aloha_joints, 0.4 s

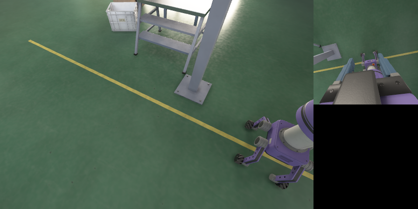R joints -2 6 1 17 -3 28 1, 538 1 1165, 17 0 -99, 0 -100 0, 72. Torso joints 6. Base. Camera -830 710 1442, 44 31 -85, 54 -84 -3
[-0.037, 0.100, 0.026, 0.299, -0.054, 0.491, 0.020, 0.77, 0.006, 0.000, 0.000, 0.000]

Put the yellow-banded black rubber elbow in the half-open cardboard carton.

[-0.037, 0.099, 0.026, 0.300, -0.055, 0.491, 0.019, 0.77, 0.006, 0.026, 0.015, 0.012]
